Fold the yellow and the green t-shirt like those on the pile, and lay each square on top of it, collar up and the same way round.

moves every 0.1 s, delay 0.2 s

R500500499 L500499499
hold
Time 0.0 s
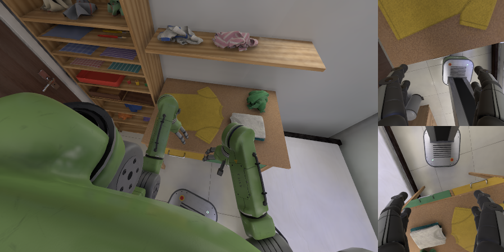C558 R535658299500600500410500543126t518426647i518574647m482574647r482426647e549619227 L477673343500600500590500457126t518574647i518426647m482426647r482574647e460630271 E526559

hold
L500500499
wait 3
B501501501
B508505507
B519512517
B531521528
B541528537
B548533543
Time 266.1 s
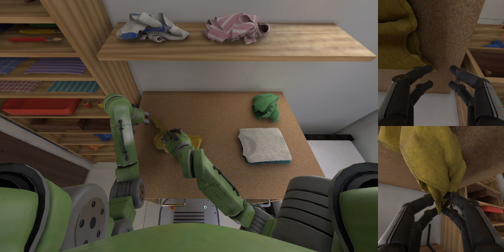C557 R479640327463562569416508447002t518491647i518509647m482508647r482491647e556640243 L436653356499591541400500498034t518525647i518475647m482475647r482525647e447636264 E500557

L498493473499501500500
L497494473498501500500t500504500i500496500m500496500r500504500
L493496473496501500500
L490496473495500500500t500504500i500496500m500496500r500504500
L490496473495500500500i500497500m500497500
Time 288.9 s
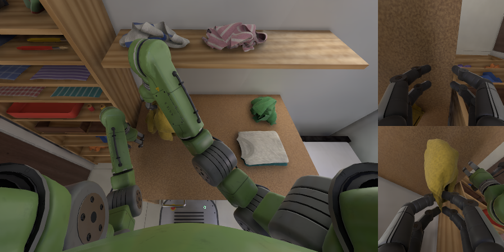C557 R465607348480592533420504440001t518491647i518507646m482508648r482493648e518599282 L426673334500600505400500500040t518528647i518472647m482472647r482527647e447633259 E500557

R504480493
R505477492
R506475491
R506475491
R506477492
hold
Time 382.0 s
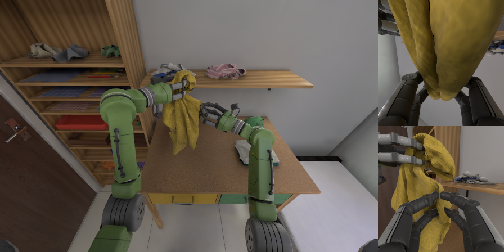C540 R516582381419489558558500581000t518490645i518506643m482508644r482493644e554624277 L491557381559510580420500559002t519509645i518492645m482491646r482509647e451617291 E500540

R509463498496500494500
R507460498496500495500
R505458499496501495500
R503463499497501495500 L499500499499502501500t499477488i500532480m500532479r500467479
R501478498 L497501499495508505500t500489494i500518490m500518489r500482489
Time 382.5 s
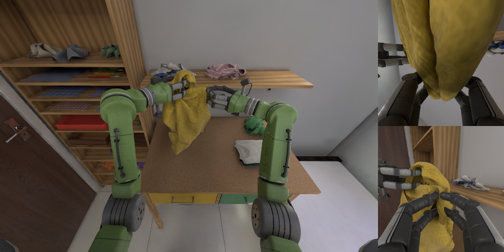C540 R520562381419502558558500581000t518490645i518506643m482508644r482493644e558610287 L491557381559510580420500559002t519509645i518491645m482491646r482509647e451617291 E500540

L494501499492512509500t500499499i500503498m500503497r500496497
L493502498490514510500t500511501i500489501m500489500r500511500
L493503498490514510500t500506501i500493501m500493501r500507501
L494503498490515510500t500511501i500489500m500488501r500513501
L495501498492513509500t500511501i500485500m500487501r500515501
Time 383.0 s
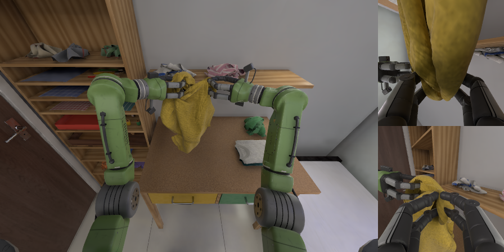C540 R521557381419505559559499581000t518490645i518505643m482508644r482493644e559606289 L489559380571528565433499574018t519517646i518484647m482484646r482515646e447606298 E500540

L497499498495507505500t500514500i500479499m500485500r500517500
Lt500515500i500478499m500484500r500516500
Lt500516500i500484500m500483500r500516500
Lt500517500i500487500m500482500r500517500
Lt500517500i500487501m500482500r500518500
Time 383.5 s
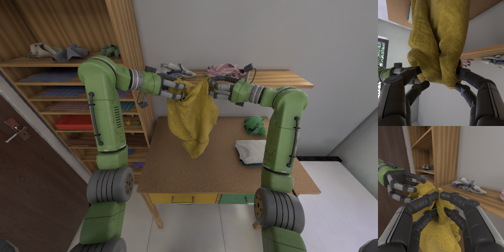C540 R521557381419505559559499581000t518490645i518505643m482508644r482493644e559606289 L488559379575539553442500581068t519540647i518456646m482460647r482540647e444598302 E500540

L500500499t500515499i500487500m500484499r500515499
Lm500490500
Lm500495500
Lr500502500
hold
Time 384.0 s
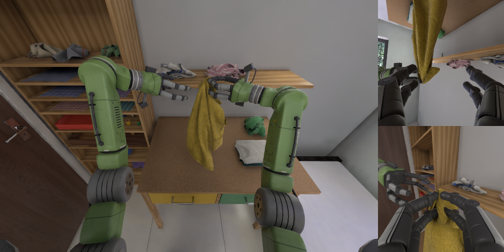C540 R521557381419505559559499581000t518490645i518505643m482508644r482493644e559606289 L488559380575539553442501581100t519558646i518442647m482442647r482557646e445598302 E500540

hold
hold
hold
hold
hold
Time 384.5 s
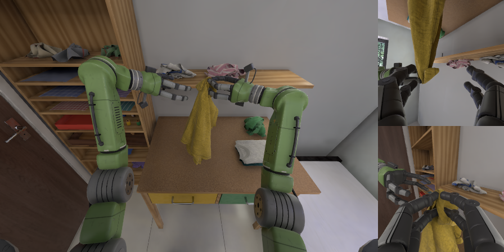C540 R521557381419505559559499581000t518490645i518505643m482508644r482493644e559606289 L488559380575539553442501581100t519558646i518442647m482442647r482558646e445598302 E500540

hold
hold
hold
hold
hold
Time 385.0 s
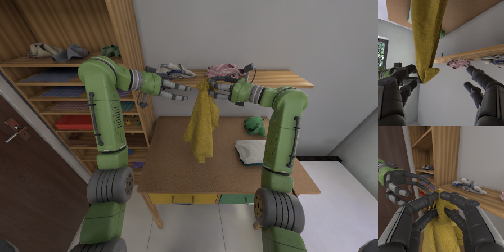C540 R521557381419505559559499581000t518490645i518505643m482508644r482493644e559606289 L488559380575539553442500581100t519558646i518442647m482442647r482558646e444598302 E500540

hold
hold
hold
hold
hold
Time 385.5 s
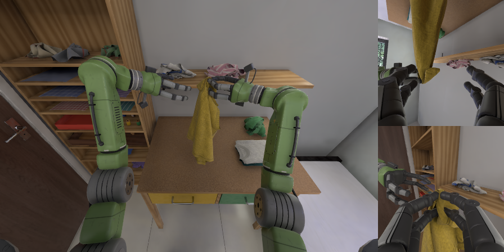C540 R521557381419505559559499581000t518490645i518505643m482508644r482493644e559606289 L488559380575539553442500581100t519558646i518442647m482442647r482558646e444598302 E500540

hold
hold
hold
hold
hold
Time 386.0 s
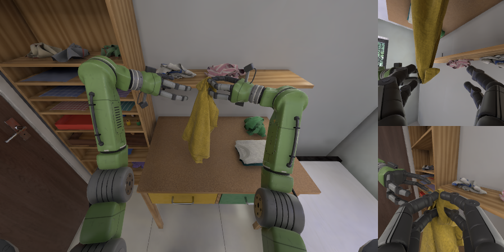C540 R521557381419505559559499581000t518490645i518505643m482508644r482493644e559606289 L488559380575539553442501581100t519558646i518442647m482442647r482558646e445598302 E500540

hold
hold
hold
hold
hold
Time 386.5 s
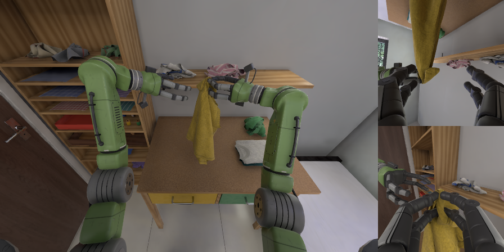C540 R521557381419505559559499581000t518490645i518505643m482508644r482493644e559606289 L488559380575539553442501581100t519558646i518442647m482442647r482558646e444598302 E500540

hold
hold
hold
hold
hold
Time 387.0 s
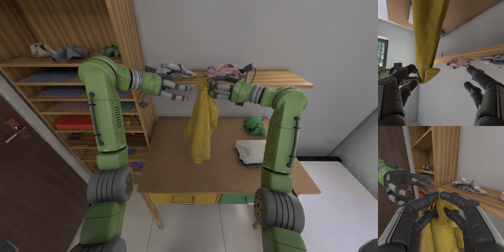C540 R521557381419505559559499581000t518490645i518505643m482508644r482493644e559606289 L488559380575539553442500581100t519558646i518442647m482442647r482558646e445598302 E500540

hold
hold
hold
hold
hold
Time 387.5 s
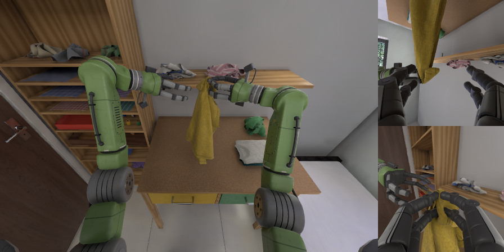C540 R521557381419505559559499581000t518490645i518505643m482508644r482493644e559606289 L488559380575539553442501581100t519558646i518442647m482442647r482558646e444598302 E500540

hold
hold
hold
hold
hold
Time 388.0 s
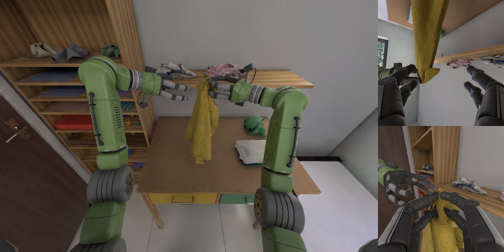C540 R521557381419505559559499581000t518490645i518505643m482508644r482493644e559606289 L488559380575539553442501581100t519558646i518442647m482442647r482558646e445598302 E500540

hold
hold
hold
hold
hold
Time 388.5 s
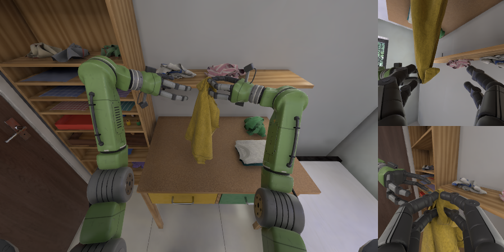C540 R521557381419505559559499581000t518490645i518505643m482508644r482493644e559606289 L488559380575539553442500581100t519558646i518442647m482442647r482558646e444598302 E500540

hold
hold
hold
hold
hold
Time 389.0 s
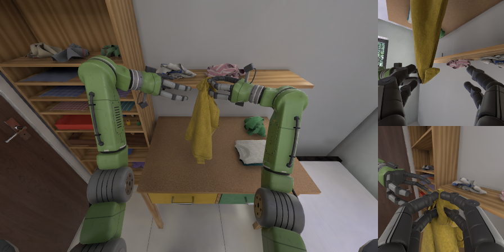C540 R521557381419505559559499581000t518490645i518505643m482508644r482493644e559606289 L488559380575539553442500581100t519558646i518442647m482442647r482558646e444598302 E500540

hold
hold
hold
hold
hold
hold
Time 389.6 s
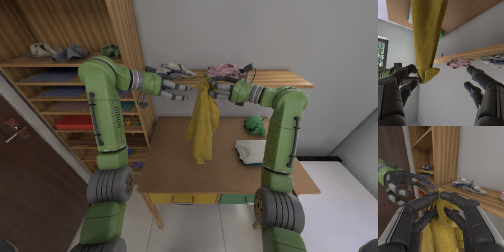C540 R521557381419505559559499581000t518490645i518505643m482508644r482493644e559606289 L488559380575539553442501581100t519558646i518442647m482442647r482558646e444598302 E500540

hold
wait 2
R499493499499500499500 L491500493496498496500t500497500i500502500m500501500r500498500
R499487499498500498500 L483500488491495491500t500493500i500505500m500507500r500494500
R498483498498500497500 L478501485488493489500t500494500i500505500m500510500
R498483498498500497500 L478501485488493488500i500505500m500505500r500494500
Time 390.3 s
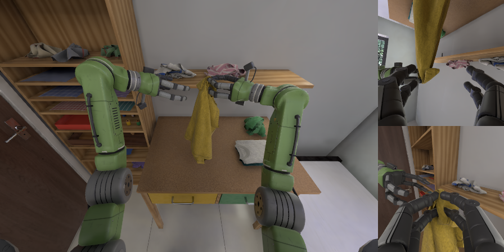C540 R520555381419507558558500581000t518490645i518505643m482508644r482493644e558604290 L484559377576538554439509579095t519555646i518444646m482444647r482556646e442599300 E500540

R498483498498500497500 L479502486488494488500i500505500m500504500r500495500
R498485499498500497500 L481502487488495489500i500505500r500496500
R499485499498500497500 L481503487487495489500t500498500
R499484499498501498500 L482503487487494489500t500496500
R499483498498501498500 L482504487488494488500t500496501i500507500m500507500r500493500
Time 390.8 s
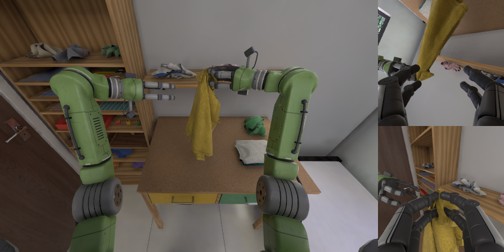C540 R520547381419513558558500581000t518490645i518505643m482508644r482493644e559596294 L474561371577534555436539566084t519551646i518451646m482451647r482549646e437602293 E500540

R498484497499500497500 L482504487488495488500t500499500i500501500m500501500r500499500e491508492
R498484498499500497500 L483504488488495489500t499500500i500499500r500501500
R498484499498500497500 L484504489487495489500
R499484499498500497500 L485505490487495489500e493508494
R499484498498501498500 L486505490488495488500e493509495
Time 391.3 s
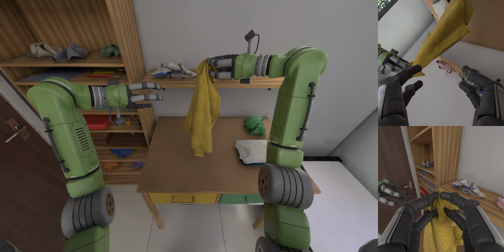C540 R519538381420519557558500581000t518490645i518505643m482508644r482493644e559586298 L465563365578530556441566547080t518548646i518453646m482453647r482547646e433605286 E500540

R499484498498501498500 L488505491488496488500t501500500
R499484498499500497500 L489504491488496488500
R500490498499500498500 L490506491487496489500
Re500496501 L492506492487496489500e497508496
Re500499500 L494506494487496488500e497509497
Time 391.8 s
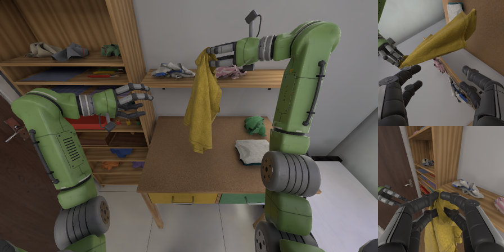C540 R518531381421525557558500581000t518490645i518505643m482508644r482493644e559578300 L457565360579526556456587522080t519548646i518452646m482453647r482548646e431608282 E500540

L495506495488496488500
L496506496488496488500
L498506496487496489500
L500505496487496489500
L500506496488497488500
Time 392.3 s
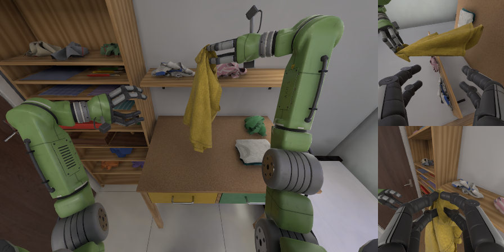C540 R518530381422525557559500581000t518490645i518505643m482508644r482493644e559576300 L455567359579522557473596500080t519548646i518452646m482453647r482548646e431611278 E500540

L500508497488497488500
L500508498487497488500
L501508497487497488500
L501509497487497488500
R500499498 L500509497487497488500
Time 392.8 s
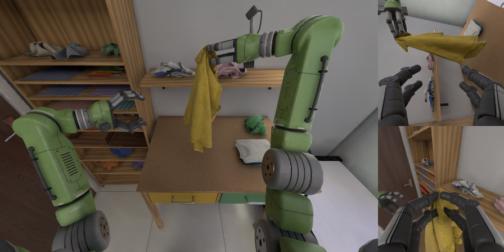C540 R518530381422525557559500581000t518490645i518505643m482508644r482493644e559576300 L455571358580518557496597476080t519548646i518452646m482453647r482548646e433614274 E500540

L500510497487497488500
L500510497487497488500
L500511498488498489500
L500511498488498489500
L500512498487498488500
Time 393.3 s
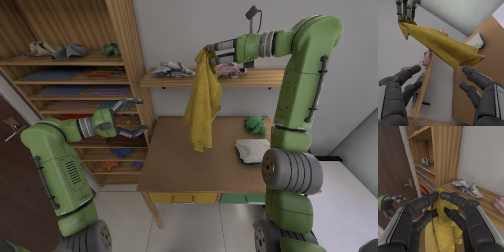C540 R518530381422525557559500581000t518490645i518505643m482508644r482493644e559576300 L455577357581514557518587454080t519548646i518452646m482453647r482548646e435616269 E500540

L500512497487498488500
L501512498487498488500
L501513498487498488500
L500514498487498488500
L500514498487499488500
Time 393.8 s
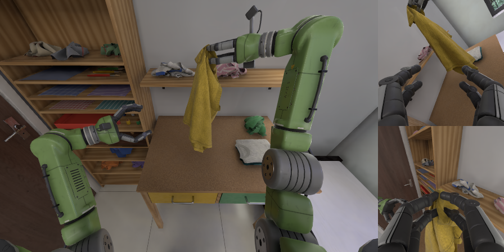C540 R518530381422525557559500581000t518490645i518505643m482508644r482493644e559576300 L455584357581510558537568436080t519548646i518452646m482453647r482548646e438619265 E500540

L500514498487499488500
L500514498487499488500
L500515498487499488500
L500515498487499488500
L500515498487499488500
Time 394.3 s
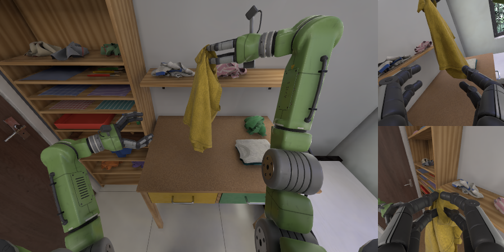C540 R518530381422525557559500581000t518490645i518505643m482508644r482493644e559576300 L455591356582506558551540424080t519548646i518452646m482453647r482548646e440621260 E500540

L500515498487499488500
L500516499487500488500
L500516499488500488500
L500515499488500489500
L500510498492500493500
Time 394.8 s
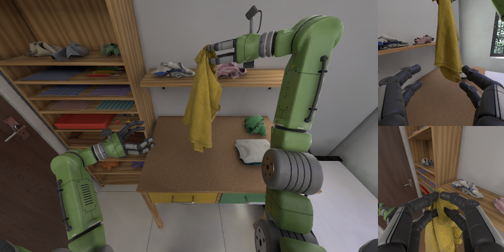C540 R518530381422525557559500581000t518490645i518505643m482508644r482493644e559576300 L455600356582501558557509419080t519548646i518452646m482453647r482548646e442623257 E500540

hold
hold
hold
hold
R501500499500496500500 L502502503501502500500t500499500i500501500m500501500r500498500
R501499498500493500500 L503504507501504499500t500498500i500502500
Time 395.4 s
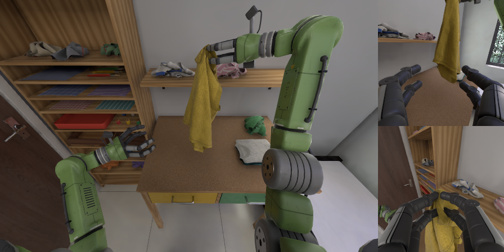C540 R518530381422525557559500581000t518490645i518505643m482508644r482493644e559576300 L455602356582500558558500418080t519548646i518452646m482453647r482548646e443623256 E500540

R502499499500492499500 L503505510500505499500t500496500i500506500m500506500r500494500
R502500499500492499500 L503505510500505499500t500498500i500502500m500502500r500498500
R502499498500492499500 L503506509501505499500t500498500i500504500m500504500r500496500
R502498497500492500500 L503505508501506499500i500500501m500500499r500500501
R501499497500492500500 L504505508501506498500t500497500i500505500m500505500r500495500
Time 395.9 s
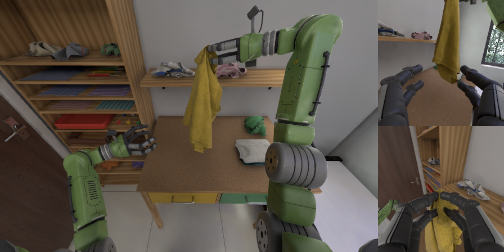C540 R519530380415526546547499588000t518489645i518505643m482508644r482493644e561572303 L457605361587498550550500413073t519545646i518456646m482456647r482544646e439623263 E500540

R501499498500491499500 L504505508501505498500t500498500i500501500m500500501r500500501
R501499498500491499500m500470481 L503506508500505499500i500500499m500499500r500501500
R502499498500492500500 L503506509500505499500t500499500i500499500m500499500r500501500
R502500498499492500500 L503505509501505499500
R501499498499492499500r500530481 L503505508501505499500t500498500i500501500m500502500r500498500
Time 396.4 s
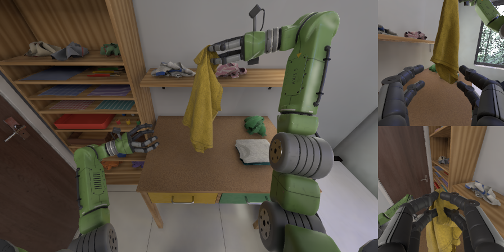C540 R519530380409527532533499594000t518489645i518505643m482508644r482492644e563567306 L459609366591495541541499409069t519543646i518458646m482457647r482543647e436623272 E500540

R501499498500492499500 L503505508500505499500t500496500i500506500m500506500r500495500
R501499498500492499500 L503505509500505499500t500498500i500502500m500502500r500498500
R502499498500492500500e503490509 L504505509501505499500t500497500i500504500m500504500r500496500
R501498498500492500500e503492512 L504505508501505499500t500499500i500501500m500501500r500499500
R501499498500492499500 L503506508500505499500i500499500m500500499e495498518
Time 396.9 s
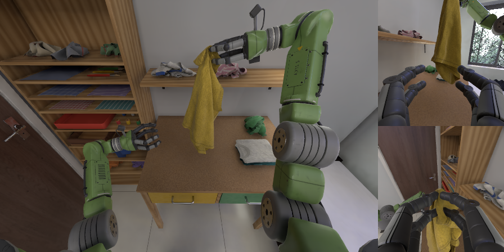C540 R520530379406528518518500598000t518489645i518505643m482508644r482492644e565561310 L461612371595493531531500405062t519539646i518461647m482461647r482539647e433621280 E500540

R501499497500492499500 L503505509500505499500t500499500i500501500m500501500r500499500e495499519
R501500498500492499500e501490510 L503505509501505499500i500501500m500501500
R501498498500492499500i500473483 L503504508501505499500i500501500m500500501
L502503504
hold
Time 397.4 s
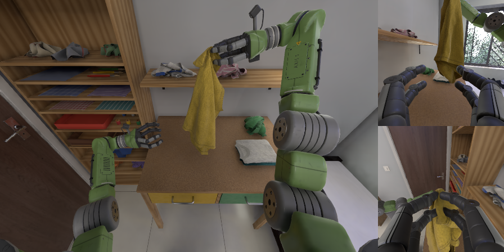C540 R521531378405530503503500600000t518489645i518505643m482508644r482492644e566557314 L463616376597490521521500402060t519538646i518462647m482462647r482538647e431620290 E500540

Rt500523487
Lm500500499
hold
hold
R500500499
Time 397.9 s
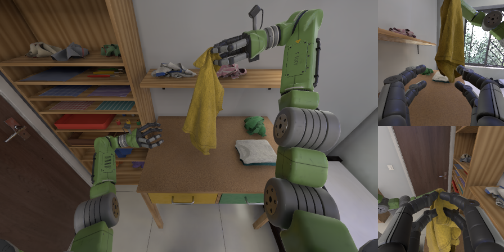C540 R521531378405530503503500600000t519489645i518505643m482508644r482492644e565556315 L463616376597490521522500402060t519538646i518462647m482462646r482538647e431620291 E500540

hold
hold
hold
hold
hold
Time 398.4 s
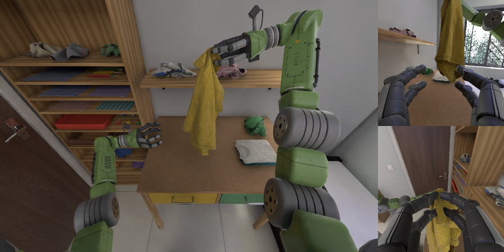C540 R521531378405530503503500600000t519489645i518505643m482508644r482492644e566556314 L463616376597490521522500402060t519538646i518462647m482462646r482538647e431620290 E500540

hold
hold
hold
hold
hold
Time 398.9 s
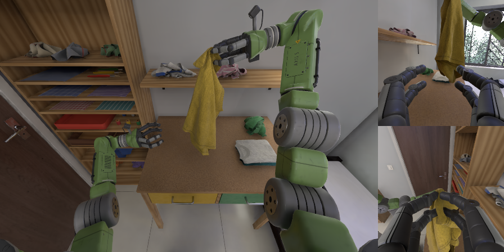C540 R521531378405530503503500600000t519489645i518505643m482508644r482492644e566556314 L463616376597490521522500402060t519538646i518462647m482462646r482538647e431620290 E500540

hold
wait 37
L502498499t500501500i500499500r500501499
L510492502500503501500t500502500i500498500m500499500r500502499
L519485505500506502500t500503500i500497500m500498500r500503500
L523481506500507502500i500497500m500497500r500503500
